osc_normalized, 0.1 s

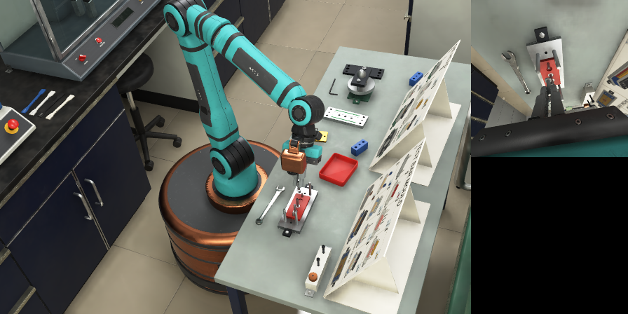R 506 -154 95, 14 -44 -89, 95 30 0, 7. Camera 1250 -1071 1370, -53 49 -69, 75 64 -13

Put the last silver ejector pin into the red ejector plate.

[-0.003, -0.001, -0.033, 0.000, 0.000, 0.000, 1.00]
